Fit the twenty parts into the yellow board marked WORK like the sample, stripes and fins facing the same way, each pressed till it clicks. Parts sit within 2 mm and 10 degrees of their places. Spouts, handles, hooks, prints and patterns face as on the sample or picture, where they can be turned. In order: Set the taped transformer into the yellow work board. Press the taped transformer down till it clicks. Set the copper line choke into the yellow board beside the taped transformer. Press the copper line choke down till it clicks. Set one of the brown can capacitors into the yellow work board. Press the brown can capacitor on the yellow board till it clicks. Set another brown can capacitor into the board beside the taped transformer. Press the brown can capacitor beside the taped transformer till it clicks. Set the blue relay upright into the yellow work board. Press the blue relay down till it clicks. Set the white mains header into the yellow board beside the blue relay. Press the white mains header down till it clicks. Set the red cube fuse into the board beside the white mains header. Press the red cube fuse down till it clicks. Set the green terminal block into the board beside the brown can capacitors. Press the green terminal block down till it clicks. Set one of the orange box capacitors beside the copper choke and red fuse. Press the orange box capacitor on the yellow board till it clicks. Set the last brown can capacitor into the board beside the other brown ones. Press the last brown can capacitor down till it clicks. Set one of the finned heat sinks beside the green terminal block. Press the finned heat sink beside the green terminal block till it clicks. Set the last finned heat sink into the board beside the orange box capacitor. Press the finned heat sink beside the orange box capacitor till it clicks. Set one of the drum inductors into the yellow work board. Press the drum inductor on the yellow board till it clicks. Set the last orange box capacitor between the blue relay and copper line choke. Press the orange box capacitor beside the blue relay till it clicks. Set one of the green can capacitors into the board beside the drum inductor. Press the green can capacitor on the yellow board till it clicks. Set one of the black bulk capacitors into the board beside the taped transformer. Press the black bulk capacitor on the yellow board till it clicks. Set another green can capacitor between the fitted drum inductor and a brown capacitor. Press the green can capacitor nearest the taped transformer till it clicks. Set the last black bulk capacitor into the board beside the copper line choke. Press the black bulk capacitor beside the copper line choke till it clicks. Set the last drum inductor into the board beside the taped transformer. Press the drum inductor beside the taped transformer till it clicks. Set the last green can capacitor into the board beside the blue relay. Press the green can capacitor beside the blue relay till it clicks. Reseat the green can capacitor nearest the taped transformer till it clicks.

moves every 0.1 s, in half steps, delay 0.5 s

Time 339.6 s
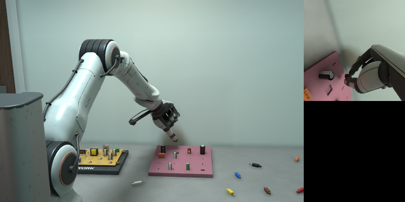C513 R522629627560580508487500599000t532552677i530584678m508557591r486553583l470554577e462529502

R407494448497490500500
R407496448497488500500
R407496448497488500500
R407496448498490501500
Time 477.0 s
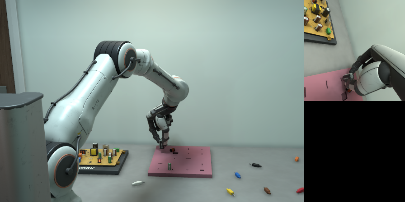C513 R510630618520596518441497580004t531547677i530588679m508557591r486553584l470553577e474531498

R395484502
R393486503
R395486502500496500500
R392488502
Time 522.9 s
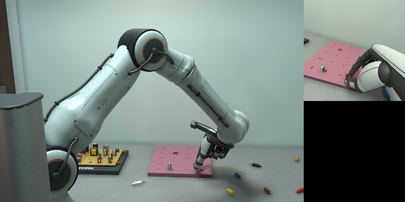C513 R545637564477595523526483595000t532553678i529585679m508557591r486553584l470554577e487517471

R498498504494504487500
R497500503495502491500
R498498504495502491500
R500498503495502491500
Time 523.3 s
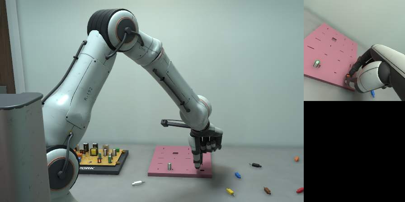C513 R545637565515599505535490593000t532553678i529585679m508557591r486553584l470554577e473510472

R498498501495502491500
R497498503494504492500
R497498503494504492500
R498498501494502492500
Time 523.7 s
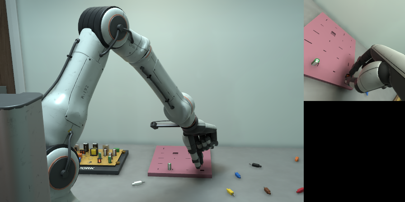C513 R545636566525597499537491592000t532553678i529585679m508557591r486553584l470554577e471509474

R498498501495502491500
R498498501495502491500
R497502505487506482500
R496504511476512465500
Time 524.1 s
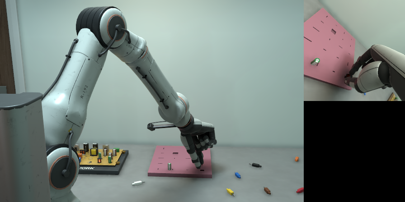C513 R546636567531595495539492592000t532553678i529585679m508557591r486553584l470554577e469510475

R493508514472514458500
R495508512474510462500
R498508507481506474500
hold
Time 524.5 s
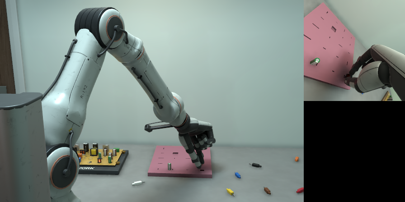C513 R546636567538592489541494591000t532553678i529585679m508557591r486553584l470554577e468511478

R499498498499500496500
R499496498499500498500
hold
hold
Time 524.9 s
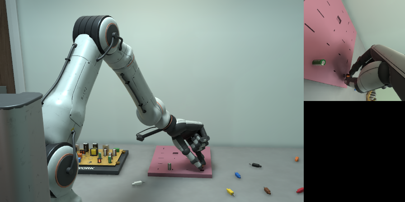C513 R546638569558575469548499588000t532553678i529585679m508557591r486553584l470554577e464517489

hold
hold
hold
R502500499
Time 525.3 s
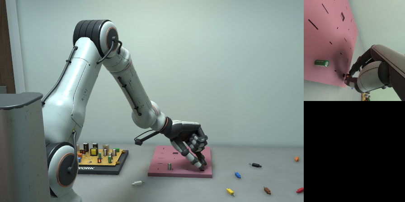C513 R546638569560573467548499587000t532553678i529585679m508557591r486553584l470554577e464517490

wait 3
R500502497501500502500
R500506497
R500508497
R499506498
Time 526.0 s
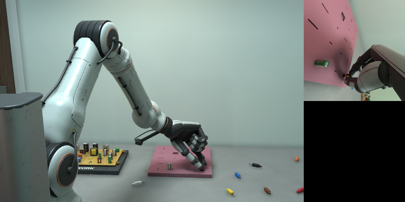C513 R547638569560573467548500587000t532553678i529585679m508557591r486553584l470554577e464518490

R499504498
R499502498
R499502498
R499502498
hold
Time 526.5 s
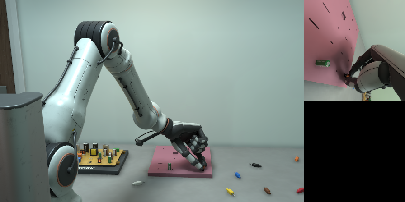C513 R547639569560573467548500587000t532553678i529585679m508557591r486553584l470554577e465518490

Rt497499499i501497499
Rt498497500
Rt499496500i501496499
Rt501500500i500495499
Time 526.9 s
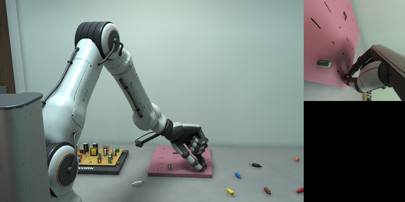C513 R547640569560573467548500587000t532553678i529585679m508557591r486553584l470554577e465519491

Rt501504499
Rt502508498i499498499
hold
Rt499504500i499501500
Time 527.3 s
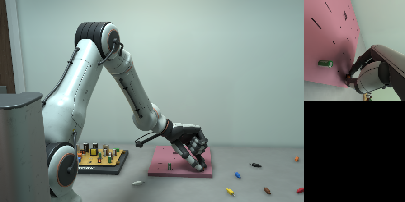C513 R547641569560573467548500587000t530550677i530584679m508557591r486553584l470554577e465519491

Rt500505500
Rt501505499i500498499
hold
Rt501503499i500496499
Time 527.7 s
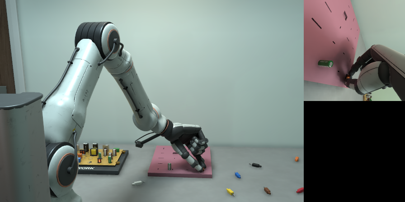C513 R547641569560573467548500587000t530550677i530583679m508557591r486553584l470554577e465519491

Ri500495499
hold
hold
hold
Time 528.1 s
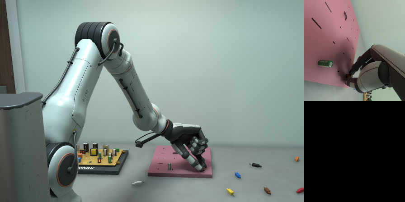C513 R547641569560573467548500587000t531553678i530585679m508557591r486553584l470554577e465519491

hold
hold
hold
hold
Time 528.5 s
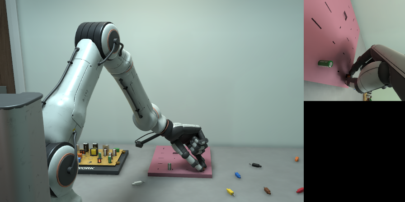C513 R547641569560573467548500587000t531552678i530585679m508557591r486553584l470554577e465519491

Rt504498499i500502500
Rt506498499
Rt506498499i499502500
Rt505496500i499502500
Rt504494500i500502500
Rt503491501
R499502498501500502500t502490501
Rt501492501
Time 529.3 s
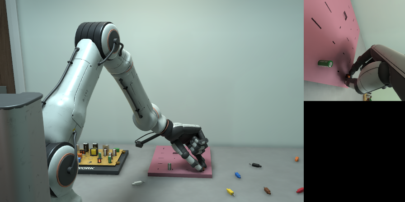C513 R547640569560573467548500588000t533551677i530586679m508557591r486553584l470554577e465519491

Rt500496501
Rt500501500
Rt500504500
Rt499504500
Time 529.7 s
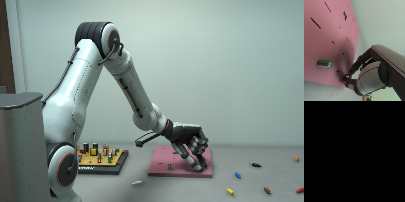C513 R547640569560573467548500588005t534547677i530588679m508557591r486553584l470554577e465519491

Rt500504500
Rt500503500
Rt502502500
Rt503500500
Rt504498500
Rt504496501
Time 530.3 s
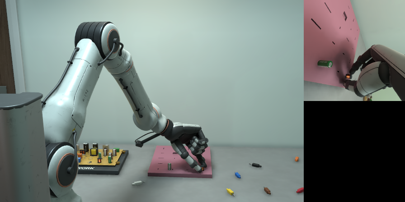C513 R547640569559574467548500588006t531546677i530588679m508557591r486553584l470554577e465519491

Rt504495501
Rt504494501
Rt503493501
Rt503492500
Rt504494500
Rt504497500
Rt504501500
Rt504504500
Rt503504500
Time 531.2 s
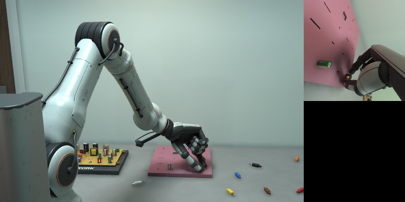C513 R547640569559574468548500588008t532544678i530589679m508557591r486553584l470554577e465519491

Rt503504500
Rt503506499
Rt503507499
Rt503508498
hold
Rt503504498
Rt503500499
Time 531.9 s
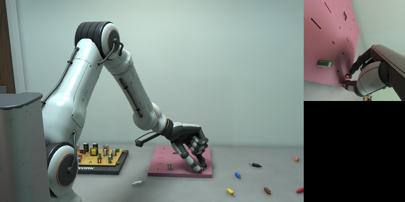C513 R547640569559574467548500588009t532542678i530589679m508557591r486553584l470554577e465518491

Rt503496500
Rt503492501
hold
Rt503494501
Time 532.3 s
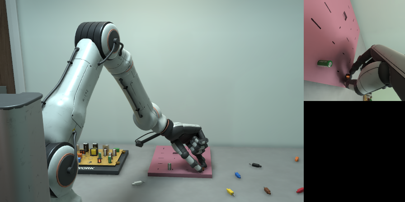C513 R547640569559574467548500588003t532549677i530589679m508557591r486553584l470554577e465519491

Rt503499500
Rt503503500
Rt503504500
R499500498
Rt502504500
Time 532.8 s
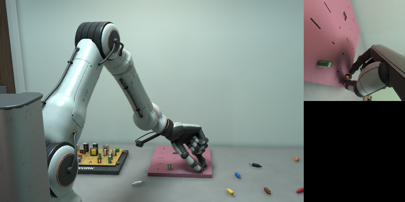C513 R547640569559574467548500588007t533544677i530589679m508557591r486553584l470554577e465519491

Rt502503500
Rt501502500
Rt501500500
Rt501498500
Rt501496500
Rt501494500
Rt501494500
hold
Rt502499500
Rt502504500
Rt502503500
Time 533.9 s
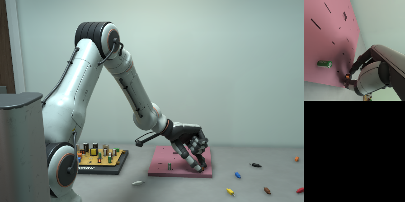C513 R547640569559574467548500588006t532545677i530589679m508557591r486553584l470554577e465519491

hold
Rt503506500
R500498500t503508499
R501496502t504509499
R501492502501502502500
R503486500504504505500t502501499
R504478499509510511500t499495500
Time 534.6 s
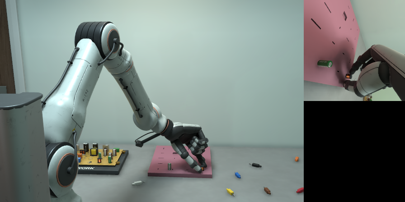C513 R547640569559574467548500588009t532543678i530589679m508557591r486553584l470554577e465518491

R506474498513516515500t496494501
R507476496515520521500t495496501i500501500
R506480495518522524500t496498500i500501499
R506482495521524522500
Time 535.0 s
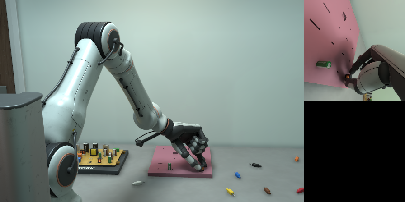C513 R547640569558574467549500587000t535551677i530589679m508557591r486553584l470554577e465518490

R506488492521524522500
R506494492522524520500
R506496492522524520500
R505498493524522519500
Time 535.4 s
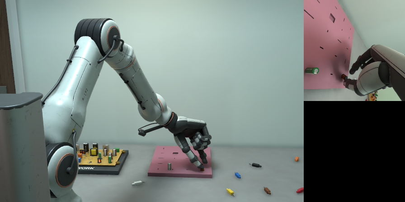C513 R547636569543584469560499580006t531546677i530589679m508557591r486553584l470554577e466516486

R506498492525522518500
R502502490523520515500
R502506490520518512500
R500508494514512507500
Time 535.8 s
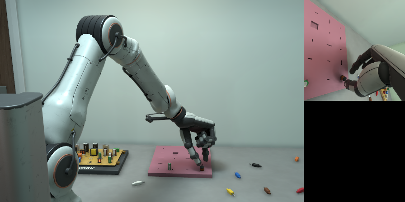C513 R548635568524594477574498568006t530545677i530589678m508557591r486553584l470554577e468514483

R500504497507508505500
hold
hold
hold
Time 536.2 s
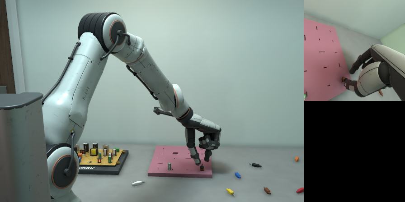C513 R548635568509599492584497555006t530545677i530589678m508557591r486553584l470554577e470513480

hold
R499500498502500499500
R500502497
R499510496
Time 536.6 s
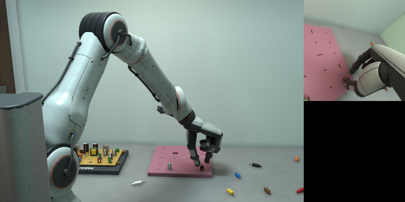C513 R548636567505600497586497550006t530545677i530589678m508557591r486553584l470554577e470513480

R497518497
R499520498
R499514498
hold
hold
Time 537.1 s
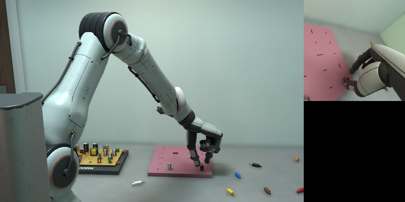C513 R548637568506600497586496550006t530545677i530589678m508557591r486553584l470554577e471513480

hold
hold
hold
hold
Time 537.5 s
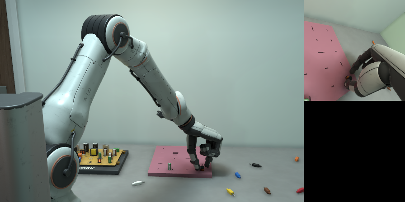C513 R548641567506600497586497550006t530545677i530589678m508557591r486553584l470554577e472514481

hold
hold
hold
hold
hold
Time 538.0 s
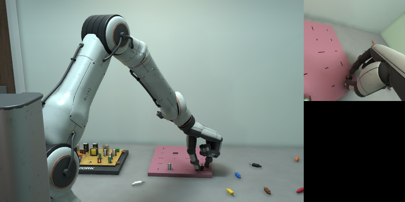C513 R548641567506600497586496550006t530545677i530589678m508557591r486553584l470554577e471514481

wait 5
Rt500502500i500498500
Rt499504500i501498500
Ri501498500
Rt500504500i501498500
Rt500504500i500498500
Rt500502500i500498500
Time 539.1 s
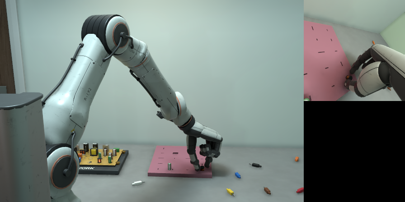C513 R548641567506600497586496550006t530546677i530589678m508557591r486553584l470554577e471514481

Ri500498500
Ri500498500
Ri500497500
Ri499497499
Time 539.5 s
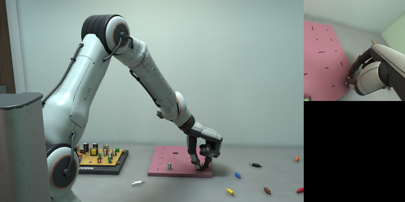C513 R548641567506600497586496550000t529551677i531586678m508557591r486553584l470554577e471514481

Ri499496499
Ri499496499
Ri500497500
Rt501500500
R499494498i501496499
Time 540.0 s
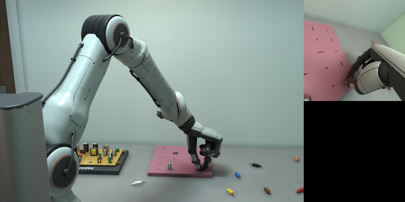C513 R548641567506600497586496550000t529551677i531583678m508557591r486553584l470554577e471514481

R499488498t501501500i500495498
R499484498i500495498
R500486497t500501500i499495498
R500492497t499500500
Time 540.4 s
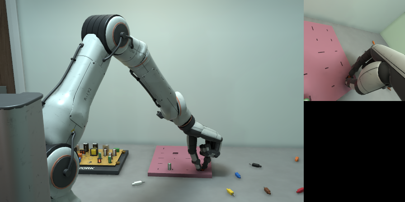C513 R548641568506600497586496550000t529551677i530581678m508557591r486553584l470554577e471514481

Ri499497499
Ri499497500
Ri500497500
hold
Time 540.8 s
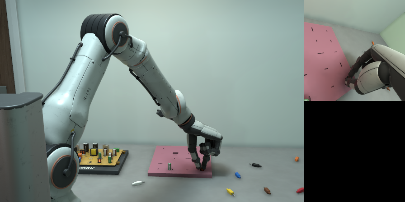C513 R548639568506600497586496550000t530551677i530576676m508557591r486553584l470554577e471513480

Ri500499499
hold
hold
hold
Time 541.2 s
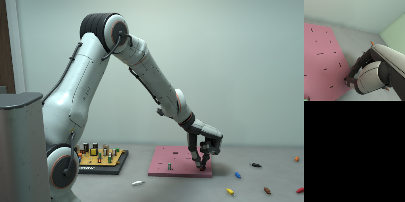C513 R548638567506600497586496550000t529551677i529572675m508557591r486553584l470554577e471513480

hold
hold
hold
hold
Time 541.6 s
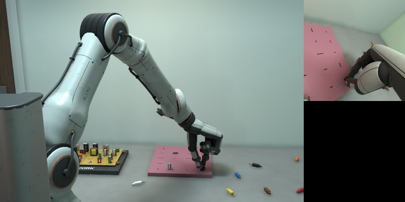C513 R548638567506600497586496550000t529551677i529571674m508557591r486553584l470554577e471513480

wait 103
R499496498
R499494498
R499492498
R499492498
R499494498
hold
hold
Rt500493500i500511504
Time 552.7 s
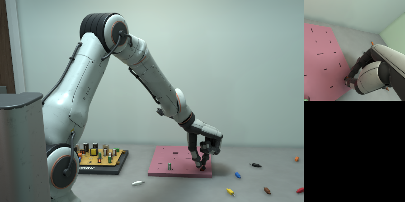C513 R548638567506600497586496550000t529551677i529571674m508557591r486553584l470554577e471513480

Ri500508502
Ri500507501
Ri500506500
Ri500509502
hold
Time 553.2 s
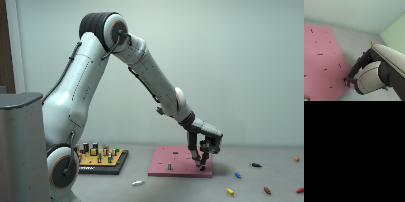C513 R548637567506600497586496550000t529551677i529571674m508557591r486553584l470554577e471513480

hold
hold
hold
hold
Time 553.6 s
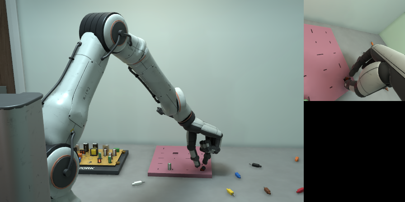C513 R548637567506600497586496550004t529544677i529582677m508557591r486553584l470554577e471513480

hold
R497496497
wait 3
Rt500509500i500504500
hold
